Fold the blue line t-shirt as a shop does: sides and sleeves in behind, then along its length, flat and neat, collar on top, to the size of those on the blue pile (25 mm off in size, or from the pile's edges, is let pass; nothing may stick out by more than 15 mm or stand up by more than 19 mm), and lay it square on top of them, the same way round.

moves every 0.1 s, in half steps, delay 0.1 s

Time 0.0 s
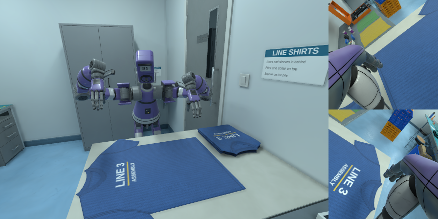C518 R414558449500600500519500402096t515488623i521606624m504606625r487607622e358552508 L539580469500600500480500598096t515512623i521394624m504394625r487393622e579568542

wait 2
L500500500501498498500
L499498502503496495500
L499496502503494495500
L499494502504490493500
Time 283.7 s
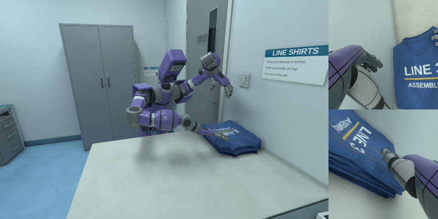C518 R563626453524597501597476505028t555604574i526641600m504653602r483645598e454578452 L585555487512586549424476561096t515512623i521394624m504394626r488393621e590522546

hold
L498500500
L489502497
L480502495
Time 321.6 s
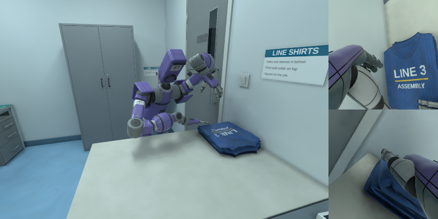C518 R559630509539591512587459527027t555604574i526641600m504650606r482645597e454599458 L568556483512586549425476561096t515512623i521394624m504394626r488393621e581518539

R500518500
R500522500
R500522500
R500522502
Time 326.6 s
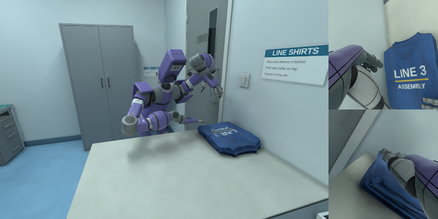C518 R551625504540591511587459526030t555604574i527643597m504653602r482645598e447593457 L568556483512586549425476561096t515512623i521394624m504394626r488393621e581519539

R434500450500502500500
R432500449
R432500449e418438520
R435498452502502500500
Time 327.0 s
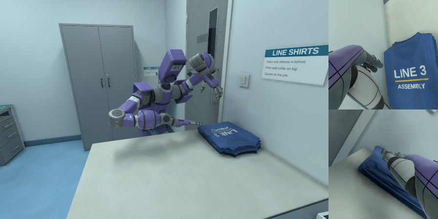C518 R535625492540591511587458525030t555604574i527643597m504653602r482645598e424580461 L568556483512586549425476561096t515512623i521394624m504394626r488393621e581519539

R442498455
R451500460
R459500469500502500500
R475500483
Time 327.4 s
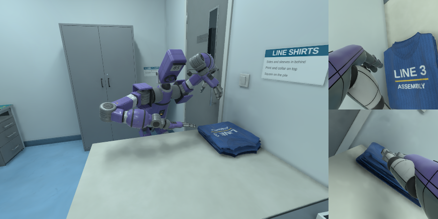C518 R524625483541590511587457523030t555604574i527643597m504653602r482645598e412575467 L568556483512586549425476561096t515512623i521394624m504394626r488393621e581519539

hold
hold
hold
L493500489
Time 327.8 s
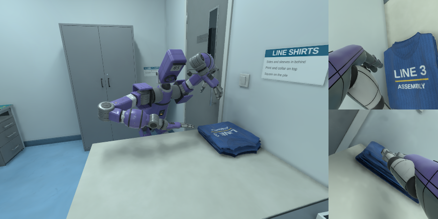C518 R523625483541590511587457523030t555604574i527643597m504653602r482645598e411575468 L569556483512586549424476561096t515512623i521394624m504394626r488393621e581519539

L484500477
L477500466
L474500463
L474500461
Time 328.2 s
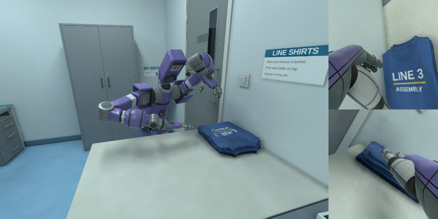C518 R523625483541591511587457523030t555604574i527643597m504653602r482645598e411575468 L565556478512586549424476561096t515512623i521394624m504394626r488393621e578519535

L476500463
L477500464
L481502472
L490502484
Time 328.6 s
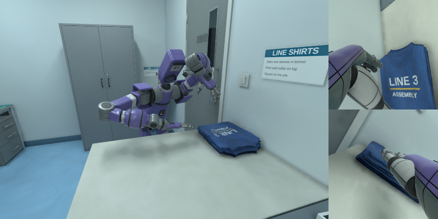C518 R523625483541591511587458523030t555604574i527643597m504653602r482645598e411575468 L560556469512586549424476561096t515512623i521394624m504394626r488393621e568521527

hold
hold
hold
R520504489
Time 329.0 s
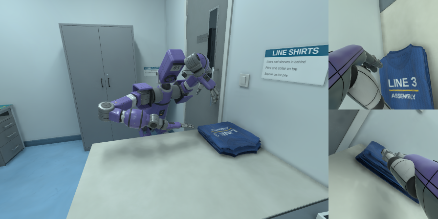C518 R523625483541591511587457523030t555604574i527643597m504653602r482645598e411575468 L559556469512586549425476561096t515512623i521394624m504394626r488393621e568521527

R543506475
R559510465
R569512461e567510463
R576512457500500498500e573510464
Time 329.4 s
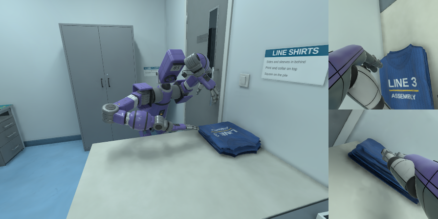C518 R533627477541591511588458523030t555604574i527643597m504653602r482645598e418576463 L559556469512586549425476561096t515512623i521394624m504394626r488393621e568521527

R577510454e573514470 L500500500
R577510454500500498500e572522476
R574512457e570526483
R561512464e561526489
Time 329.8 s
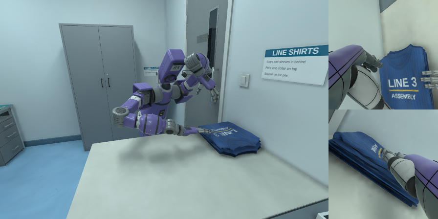C518 R549629468542590511587457524030t555604574i527643597m504653602r482645598e435580456 L559556469512586549425476561096t515512623i521394624m504394626r488393621e568521527

R551510471e548518492
R529514483e528514497
R511520493500500498500e511514502
R500522500e501516504
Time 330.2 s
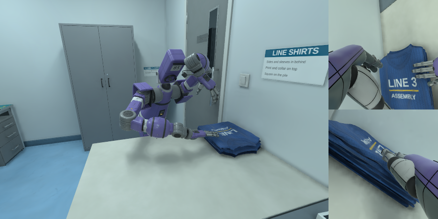C518 R558632463542590511587457524030t555604574i527643597m504653602r482645598e445584455 L559556469512586549425476561096t515512623i521394624m504394626r488393621e568521527

R498524500
R500524500
R500524500
R500524500
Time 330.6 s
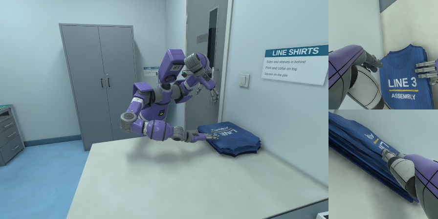C518 R558637463542590511587456524030t555604574i527643597m504653602r482645598e445588455 L559556469512586549425476561096t515512623i521394624m504394626r488393621e568521527

R500522500
R496520499499500504500
R491518498498500509500
R489520497498500511500i500498502
